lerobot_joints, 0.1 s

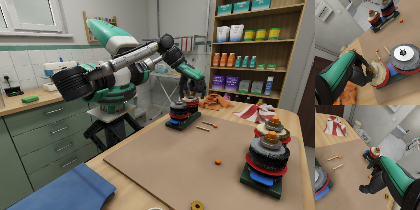R joints 114 48 -81 97 84 -76 38, 569 -131 230, -2 8 -100, 97 26 0, 41, tips 15 8 125, 15 85 126, 7 43 74, -10 41 66, -21 39 60. L joints 139 52 -112 122 83 -68 64, 484 123 169, -1 0 -100, -99 14 1, 15, tips 14 -27 124, 15 -69 125, 7 -43 66, -10 -40 59, -21 -40 54. Torso joints 217. Base. Camera 734 -710 413, -46 82 -35, 88 48 -3
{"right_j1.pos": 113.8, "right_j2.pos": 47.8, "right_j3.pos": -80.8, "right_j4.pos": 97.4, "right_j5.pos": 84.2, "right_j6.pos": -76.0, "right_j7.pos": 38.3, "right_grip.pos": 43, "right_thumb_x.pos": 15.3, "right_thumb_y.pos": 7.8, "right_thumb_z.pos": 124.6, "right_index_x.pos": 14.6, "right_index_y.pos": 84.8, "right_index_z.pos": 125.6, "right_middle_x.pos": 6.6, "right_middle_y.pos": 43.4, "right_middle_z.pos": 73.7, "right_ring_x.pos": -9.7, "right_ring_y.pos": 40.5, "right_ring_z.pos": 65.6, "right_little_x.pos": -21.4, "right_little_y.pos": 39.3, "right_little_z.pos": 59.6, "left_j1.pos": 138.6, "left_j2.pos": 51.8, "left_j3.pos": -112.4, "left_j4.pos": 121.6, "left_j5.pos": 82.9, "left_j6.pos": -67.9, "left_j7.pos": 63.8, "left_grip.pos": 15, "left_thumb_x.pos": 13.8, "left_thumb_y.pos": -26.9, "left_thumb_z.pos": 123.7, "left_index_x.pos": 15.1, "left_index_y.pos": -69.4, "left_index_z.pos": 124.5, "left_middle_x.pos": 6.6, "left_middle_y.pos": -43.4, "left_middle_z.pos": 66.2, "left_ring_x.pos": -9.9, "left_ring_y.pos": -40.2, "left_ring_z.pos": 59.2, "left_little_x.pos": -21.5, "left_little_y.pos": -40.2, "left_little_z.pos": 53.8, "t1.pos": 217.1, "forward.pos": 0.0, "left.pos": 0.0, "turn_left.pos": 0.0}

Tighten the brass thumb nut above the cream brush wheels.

{"right_j1.pos": 113.7, "right_j2.pos": 48.0, "right_j3.pos": -80.8, "right_j4.pos": 97.5, "right_j5.pos": 84.2, "right_j6.pos": -75.9, "right_j7.pos": 38.2, "right_grip.pos": 43, "right_thumb_x.pos": 15.3, "right_thumb_y.pos": 7.6, "right_thumb_z.pos": 124.6, "right_index_x.pos": 14.6, "right_index_y.pos": 84.3, "right_index_z.pos": 125.6, "right_middle_x.pos": 6.6, "right_middle_y.pos": 43.4, "right_middle_z.pos": 73.8, "right_ring_x.pos": -9.7, "right_ring_y.pos": 40.7, "right_ring_z.pos": 65.6, "right_little_x.pos": -21.3, "right_little_y.pos": 38.8, "right_little_z.pos": 59.9, "left_j1.pos": 132.9, "left_j2.pos": 57.8, "left_j3.pos": -108.1, "left_j4.pos": 118.4, "left_j5.pos": 94.1, "left_j6.pos": -58.2, "left_j7.pos": 28.4, "left_grip.pos": 0, "left_thumb_x.pos": 16.2, "left_thumb_y.pos": -41.7, "left_thumb_z.pos": 119.9, "left_index_x.pos": 17.2, "left_index_y.pos": -55.1, "left_index_z.pos": 121.1, "left_middle_x.pos": 6.6, "left_middle_y.pos": -43.9, "left_middle_z.pos": 64.2, "left_ring_x.pos": -9.9, "left_ring_y.pos": -41.3, "left_ring_z.pos": 57.0, "left_little_x.pos": -21.4, "left_little_y.pos": -41.0, "left_little_z.pos": 52.2, "t1.pos": 217.4, "forward.pos": -0.1, "left.pos": 0.0, "turn_left.pos": 0.0}
